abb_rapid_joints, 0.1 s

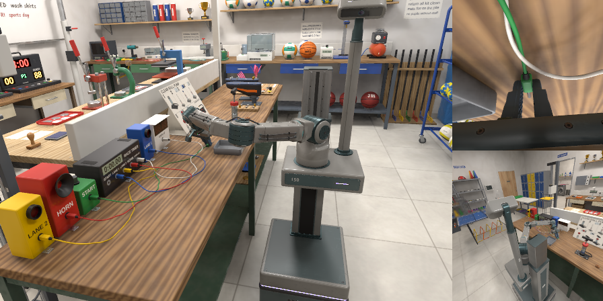R joints 42 81 -89 90 50 76 70, -6 -531 18, -53 16 -84, -29 -96 1, 13. Torso joints 417. Base. Camera 1436 -23 618, -89 -25 -39, -26 97 -4
MoveAbsJ [41.8,81.4,-89.2,89.7,50.4,75.9,70.0], vmax, fine, tool0;
g_MoveTo 12.8;
Set_torso [417.1];
Set_base [0.0,0.0,0.0];

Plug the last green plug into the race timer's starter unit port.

MoveAbsJ [41.7,81.1,-89.4,89.8,50.2,76.0,69.6], vmax, fine, tool0;
g_MoveTo 0.0;
